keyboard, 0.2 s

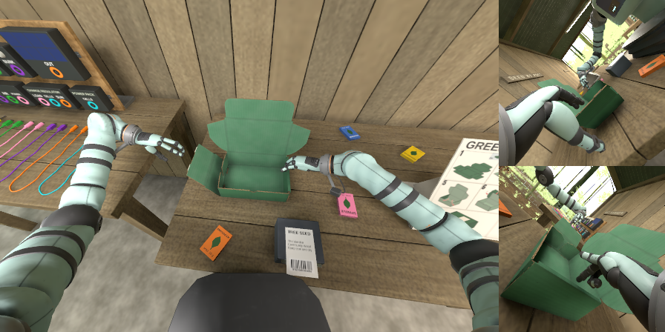R 138 477 337, -40 90 19, -81 -44 38, 0, tips 41 74 76, 12 55 108, 5 36 62. L -263 431 373, 50 87 -4, -86 50 8, 70, tips 12 2 105, 18 -79 107, 3 -81 105. Base. Head 0 44. Camera 558, 0 79 61, 100 0 0

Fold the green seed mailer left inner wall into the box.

R> thumb -1 -1 -1 index -1 0 0 L> x2 thumb 0 -6 1 index -1 -1 1 middle 0 1 0
